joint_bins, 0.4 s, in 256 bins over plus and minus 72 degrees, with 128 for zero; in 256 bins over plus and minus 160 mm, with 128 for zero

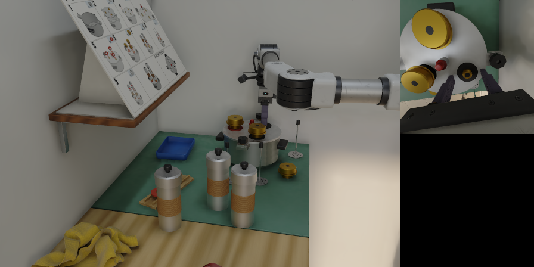R joints -21 90 88 94 90 92 -83, 729 -238 135, 0 -1 -100, 18 -98 1, 60. Torso joints 666. Base. Camera 466 1092 633, 33 -86 -38, -94 -35 -1

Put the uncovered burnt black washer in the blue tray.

128 126 130 128 130 126 128 140 129 128 128 128
